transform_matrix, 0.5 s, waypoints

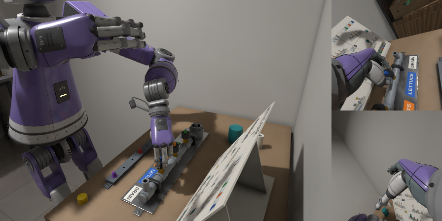R 416 -106 1316, 4 97 -24, 95 4 30, 96, tips 15 -12 123, 21 106 124, 4 106 125, -13 107 122. L 419 22 939, 0 1 -100, -63 78 1, 24, tips 15 -27 124, 24 -65 125, 6 -66 125, -10 -41 58. Base. Camera 712 -427 1356, -46 78 -42, 87 49 -4
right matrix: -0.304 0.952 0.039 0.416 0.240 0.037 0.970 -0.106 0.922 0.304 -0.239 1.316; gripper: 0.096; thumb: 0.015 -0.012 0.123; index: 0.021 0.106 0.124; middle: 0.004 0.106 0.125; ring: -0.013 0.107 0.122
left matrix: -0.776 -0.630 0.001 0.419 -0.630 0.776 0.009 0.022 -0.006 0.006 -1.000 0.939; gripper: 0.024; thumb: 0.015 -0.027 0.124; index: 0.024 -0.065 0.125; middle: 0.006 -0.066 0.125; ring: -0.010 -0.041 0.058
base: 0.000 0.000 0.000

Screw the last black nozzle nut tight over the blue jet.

right matrix: -0.304 0.952 0.039 0.416 0.239 0.037 0.970 -0.106 0.922 0.304 -0.239 1.316
left matrix: -0.987 0.163 0.006 0.419 0.163 0.987 0.000 0.023 -0.006 0.001 -1.000 0.939; gripper: 0.009; thumb: 0.016 -0.043 0.119; index: 0.023 -0.056 0.123; middle: 0.006 -0.057 0.122; ring: -0.010 -0.042 0.056
